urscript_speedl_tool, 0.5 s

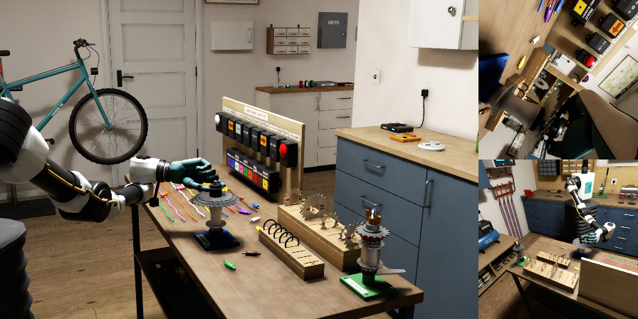R -67 421 1312, 68 9 -73, 73 -3 68, 24, tips 15 19 124, 15 74 126, 6 43 70, -10 41 62, -22 40 57. Base. Camera 581, 0 25 97, 100 -1 0

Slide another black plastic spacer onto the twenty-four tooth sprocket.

speedl(in_tool([0.026, -0.001, 0.002, 0.00, 0.00, 0.00]), a=5)
rq_move(230)
set_thumb([0.000, 0.000, 0.000])
set_index([0.000, 0.000, 0.000])
set_middle([0.000, 0.000, 0.000])
set_ring([0.000, 0.000, 0.000])
set_little([0.000, 0.000, 0.000])
set_base([0.000, 0.000, 0.000])
